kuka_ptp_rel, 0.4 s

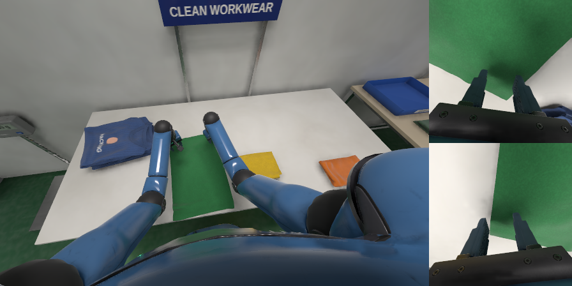R joints -13 28 76 -7 -93 -10, 634 -121 864, 21 -8 -97, -34 93 -15, 43. L joints -11 26 79 2 -92 33, 626 101 864, 21 -7 -98, -35 93 -14, 46. Torso joints 681. Base. Head -12 55. Camera 101 -15 1596, 56 -12 -82, -21 -98 0

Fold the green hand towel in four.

R: PTP_REL {A1 1.26, A2 9.83, A3 -17.06, A4 3.29, A5 5.15, A6 10.88}
R: GRIP(47.9)
L: PTP_REL {A1 1.77, A2 9.05, A3 -15.45, A4 -1.31, A5 3.24, A6 -13.72}
L: GRIP(45.5)
